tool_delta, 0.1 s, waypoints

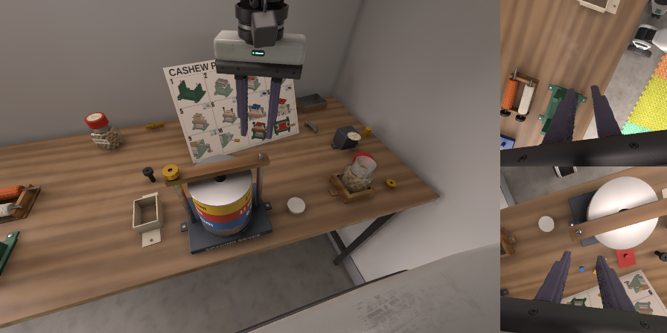R 14 256 325, -1 100 -1, -99 0 15, 40. L -469 205 154, 0 100 0, 72 0 -70, 25. Base. Head -17 49. Camera 508, 0 75 66, 100 0 0

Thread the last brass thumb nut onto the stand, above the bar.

R461450521501499472501 L500500500500500499500 B500500500 E502499
